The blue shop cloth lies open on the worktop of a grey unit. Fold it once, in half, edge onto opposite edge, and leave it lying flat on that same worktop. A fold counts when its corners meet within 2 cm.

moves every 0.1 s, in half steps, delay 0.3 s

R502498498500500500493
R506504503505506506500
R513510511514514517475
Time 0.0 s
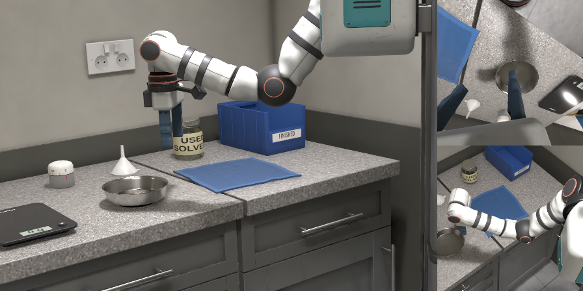C513 R471587641500600500481500402096e530553616

R536518519518518518500
R565524528515520511464
R579536535510514501500
R582550537503506492479
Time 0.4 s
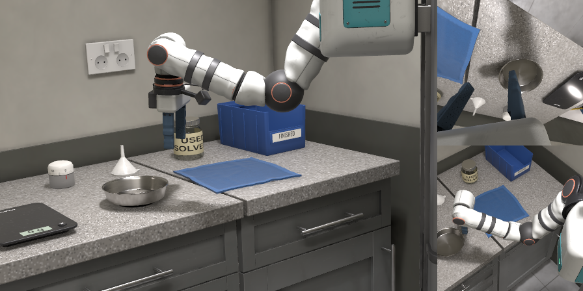C513 R473589643492600507474504403072e533555615

R575564533497498488500
R565576528493494491500
R544560516495496494500
R518524504498498496500
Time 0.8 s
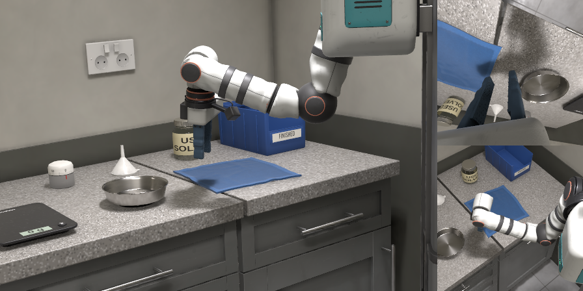C513 R490598651494599512466510406035e550563617

hold
hold
hold
hold
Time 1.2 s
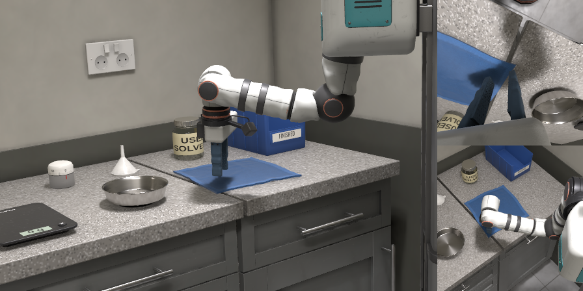C513 R498608655498600509470507405035e560564624

R500524498496500502500
R497546494492500503500
R498542496492500503500
R498530498492502505500
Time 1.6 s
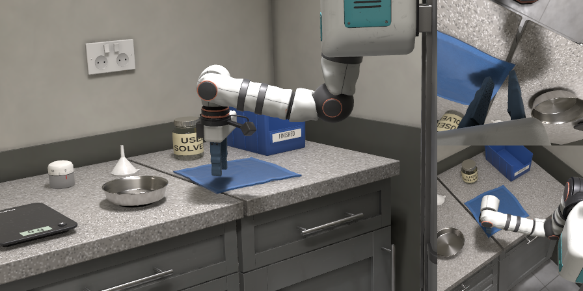C513 R497610654497600507470506405035e560564624

R500522498
R500514498498502500500
R500508496
hold
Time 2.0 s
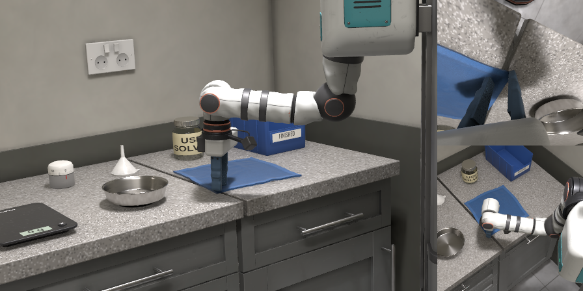C513 R497618654495600502469500405035e562564626

hold
R505504508
R507504515498500500490
R508504519
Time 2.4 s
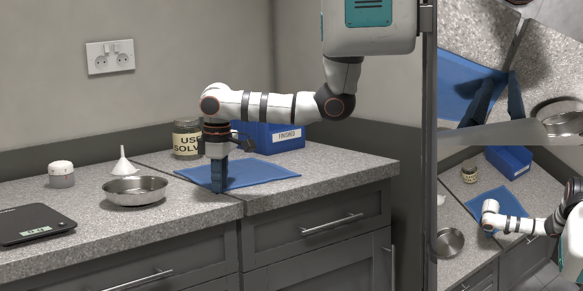C513 R497619654495600502468501405035e561564626

R508504521500500500481
R508504521
R507504515500500500483
R505504510
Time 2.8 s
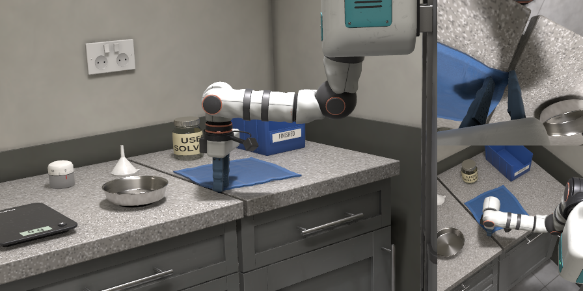C513 R498619658495600502468500405027e562563629

R502504504
hold
hold
R504472524500506502500
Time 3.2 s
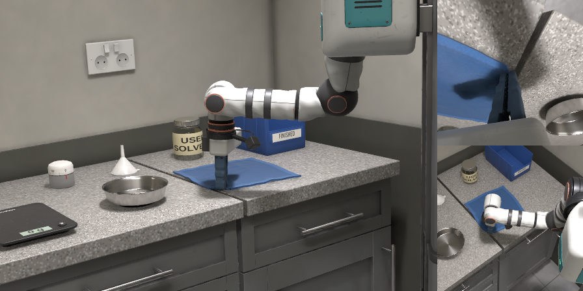C513 R499618661495600502468500405004e564563632

R509444549500514504500
R514438563502518502500
R524450566502522498500
R534468567502528496500
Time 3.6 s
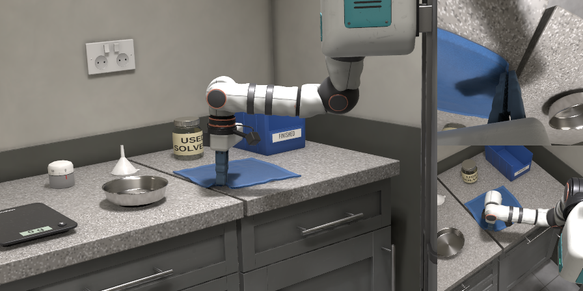C513 R500613667493600503463500407003e567560639

R540486569503534494500
R546498568503536494500
R550500564505534491500
R550498562507534491500
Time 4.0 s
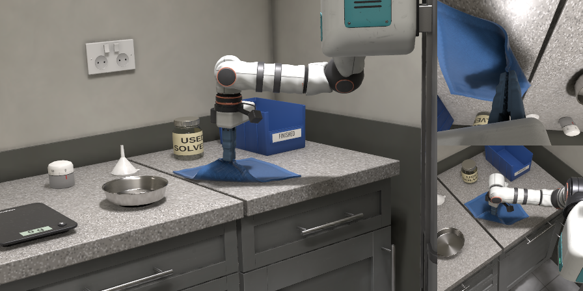C513 R506605680496600505448502415003e571553652

R551498558507534491500
R551496552507534491500
R550494544507534491500
R549494532505534491500
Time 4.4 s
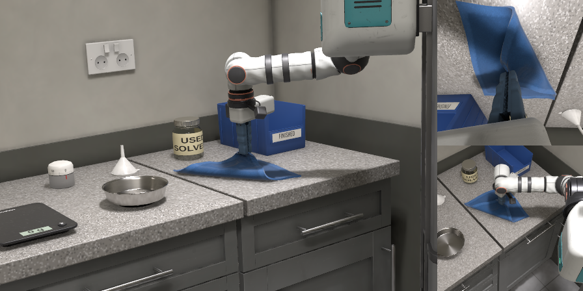C513 R517605695503600509427508432003e576544661

R548494520503534490500
R545496504501534488500
R543500490499534488500
R540502474495532486500
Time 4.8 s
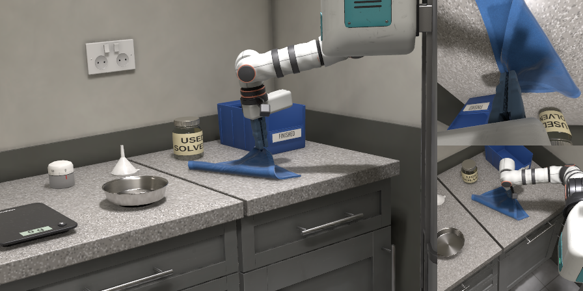C513 R529605704514599510411517457003e581534668

R537504465493530487500
R524502474495518492500
hold
hold
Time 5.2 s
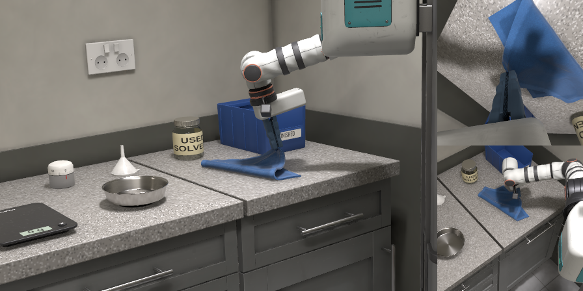C513 R538605700525597503405525480003e583530670

hold
hold
hold
R500498496
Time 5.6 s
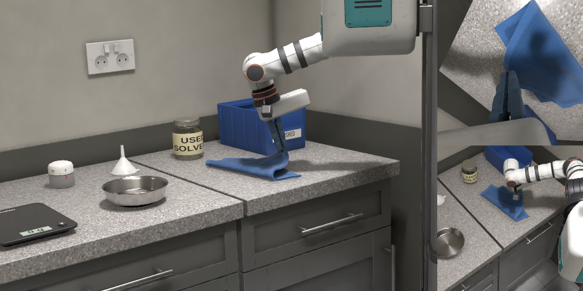C513 R539605699526597502405525482003e583529670

hold
R500498496
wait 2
R507504483500516498500
R511510467498532496500
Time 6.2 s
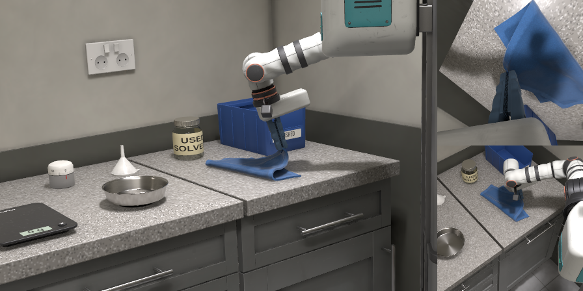C513 R539605699526597502405525481003e583529670

R506512457496536498500
R499512450496536500500
R483514445495532507500
R469514447495526511500
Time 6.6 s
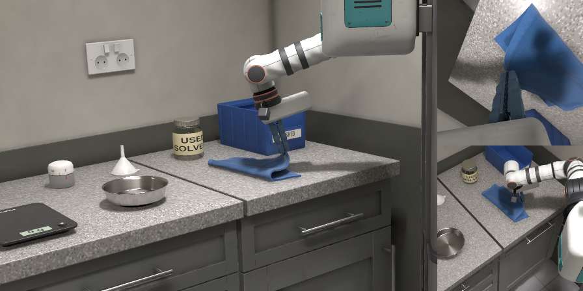C513 R540607693526596495404526499003e584530670

R477506468497514508500
R491500489
hold
hold
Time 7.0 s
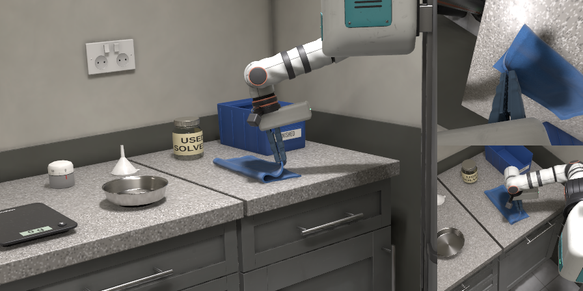C513 R536610683520597488404522517003e585532668

R500500498
R500502498502502500500
R502518498502508504500
R504532498501516508500
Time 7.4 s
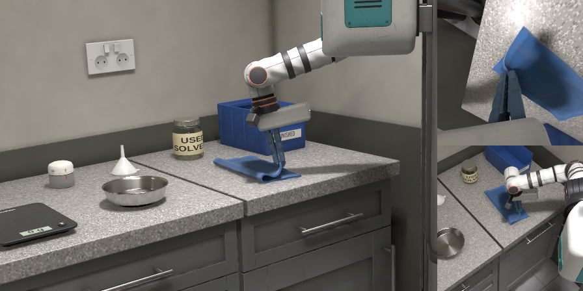C513 R536610683519597488404521517003e585532668

R504528498503514508500
R500514498503508506515
R496498498502504502500
R496488500502502498522
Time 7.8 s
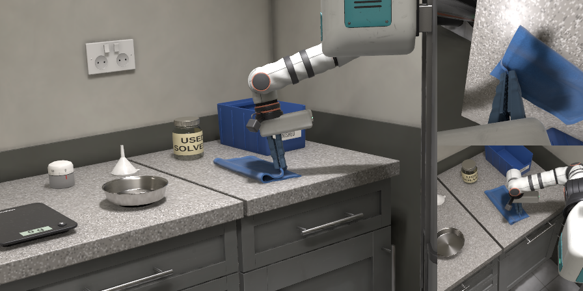C513 R536615683514598488405517525003e587534666

R498484500502500496500
R502482498499498494500
R517488492497498490500
R533496487495500486495
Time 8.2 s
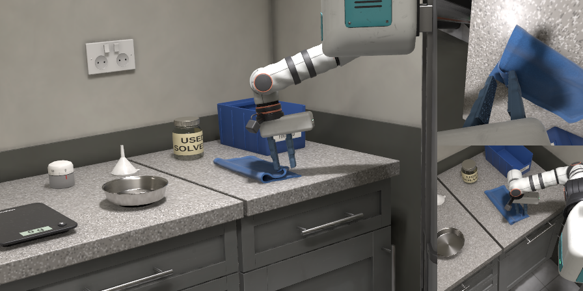C513 R536614683515598489405517527030e587532667

R541506484493504485500
R539514484491508487500
R535520487491512489500
R527516489493514491500
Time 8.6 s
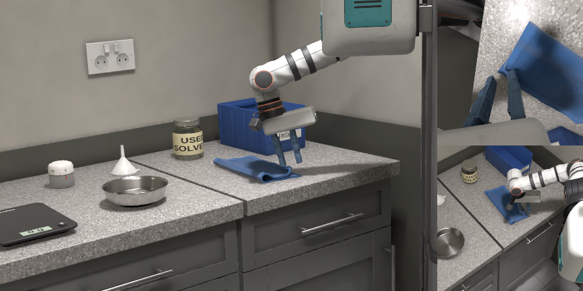C513 R541612682522596486407525526025e587530669

R515492493493508489500
R502466500493500489521
R488442519495498492500
R477426538
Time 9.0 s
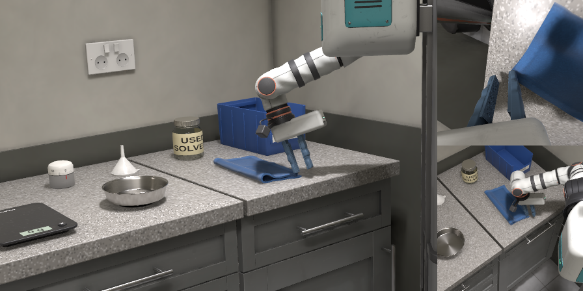C513 R548616679529593477412535532025e588533667

R469430555
R467444561
R479468538
hold
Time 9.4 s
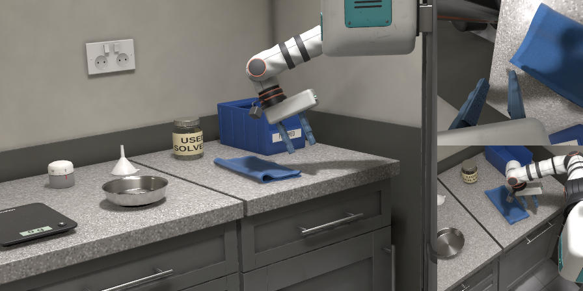C513 R544601688533591475413540531046e582523673

hold
hold
hold
hold
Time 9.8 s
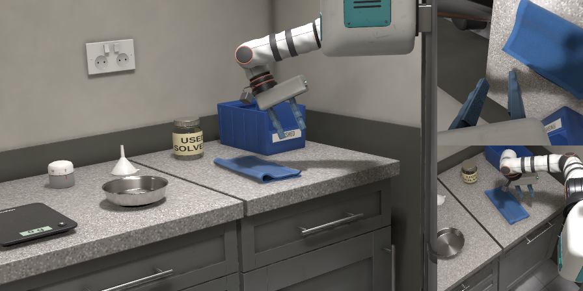C513 R541597693533591475413540531046e579526673

hold
hold
hold
hold
hold
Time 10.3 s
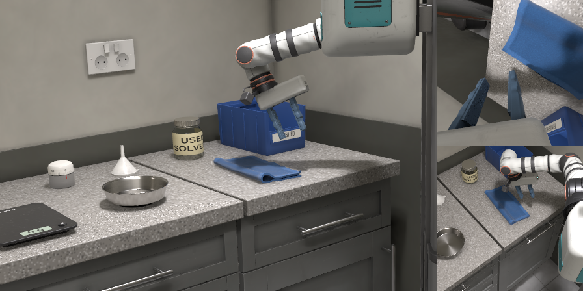C513 R541597693533591475413540531046e579526673

hold
hold
hold
hold
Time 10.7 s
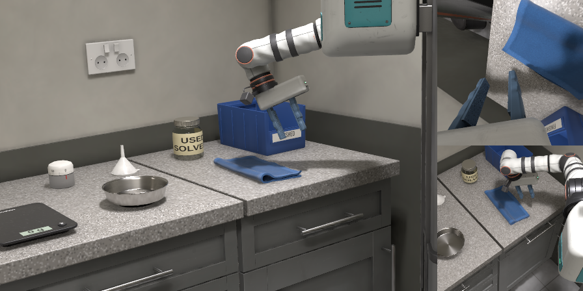C513 R541597693533591475413540531046e579526673

hold
hold
hold
hold
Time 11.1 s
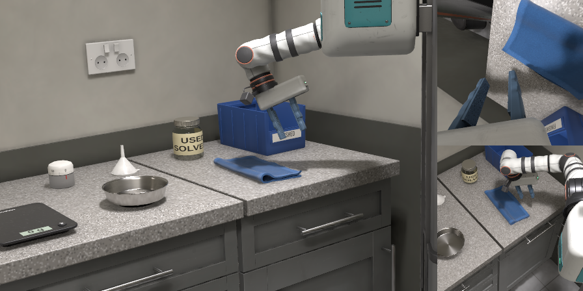C513 R541597693533591475413540531046e579526673

done
